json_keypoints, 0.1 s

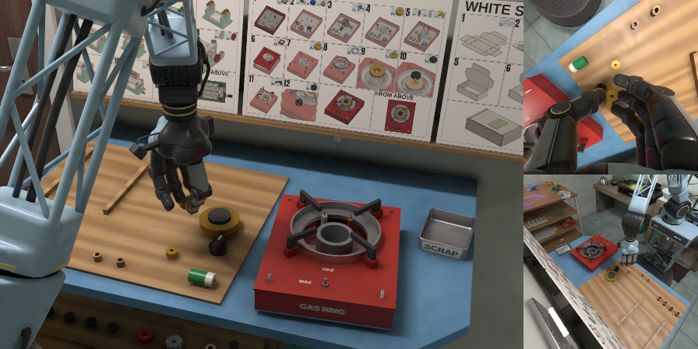R 635 64 140, -1 0 -100, 51 86 0, 19, tips 0 -20 175, 30 13 177, 0 22 179, -30 12 177. Camera -261 -446 857, 78 31 -55, 37 -93 0
{"arm": {"points": [635.4, 63.5, 259.5, 625.0, 47.0, 139.6, 644.5, 80.3, 139.5], "thumb": [0.0, -20.0, 175.5], "index": [30.3, 12.8, 176.8], "middle": [0.0, 22.0, 178.9], "ring": [-30.3, 11.6, 176.7]}}

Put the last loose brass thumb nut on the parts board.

{"arm": {"points": [648.9, 101.8, 258.6, 639.7, 94.0, 138.6, 658.1, 108.9, 138.5], "thumb": [0.0, -16.8, 174.3], "index": [30.3, 13.5, 176.8], "middle": [0.0, 13.2, 175.9], "ring": [-30.3, 12.3, 176.7]}}
